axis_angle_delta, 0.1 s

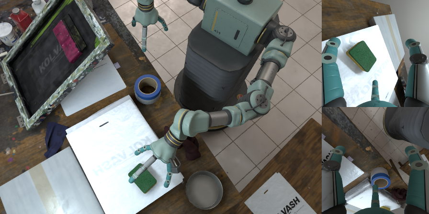R 383 -235 180, 0 0 -100, 0 100 0, 142, tips 0 -82 147, 71 41 147, -71 41 147. L 826 136 149, 80 -9 -59, 59 -7 81, 142, tips 0 82 146, 78 -45 143, -78 -46 143. Camera 901 269 1029, -31 -26 -91, -64 77 0

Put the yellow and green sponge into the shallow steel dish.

right position: 0.0 0.0 0.0
left position: 0.0 0.1 0.0; rotation: 0.14 -0.73 0.67 0.2; thumb: 0.0 0.0 0.0; index: 0.0 0.0 0.0; middle: 0.0 -0.1 0.0
